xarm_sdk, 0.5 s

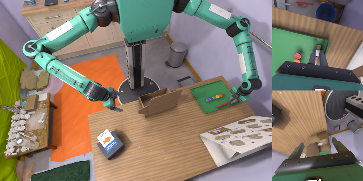R 476 -269 184, 0 49 -87, -99 14 8, 100. L 641 519 19, 0 1 -100, 100 5 1, 13. Base. Camera 874 -264 896, -52 14 -84, 30 95 -3
right.set_servo_cartesian([476.0, -268.8, 183.8, 174.8, 29.1, -100.6])
right.set_gripper_position(773)
left.set_servo_cartesian([641.2, 518.8, 18.7, 179.7, -0.5, 92.8])
left.set_gripper_position(102)
base.move(0.0, 0.0, 0.0)

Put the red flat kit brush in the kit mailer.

right.set_servo_cartesian([475.9, -268.7, 183.9, 174.8, 29.2, -100.6])
left.set_servo_cartesian([619.9, 478.5, 84.7, 179.7, -0.5, 92.8])
left.set_gripper_position(67)
